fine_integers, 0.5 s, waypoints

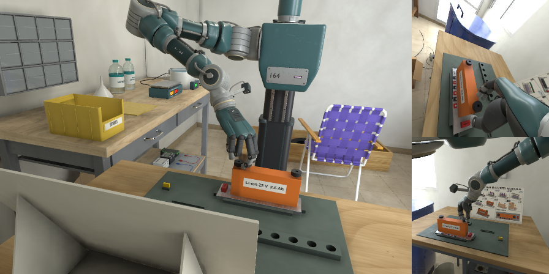R 430 -72 940, 0 -1 -100, 60 80 -1, 42, tips 15 18 124, 24 75 125, 6 75 126, -10 41 64, -22 40 58. Base. Camera 1102 28 1250, -90 -26 -35, -29 96 4
42967,-7214,93983,-9960,-29785,195,4200,1498,1815,12445,2393,7527,12526,610,7503,12565,-984,4089,6409,-2186,3972,5804,0,0,0

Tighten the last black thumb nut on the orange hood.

43150,-7174,94099,-3371,-31308,95,4221,1505,1828,12446,2383,7579,12535,609,7510,12561,-982,3977,6572,-2127,3871,5965,1,0,2
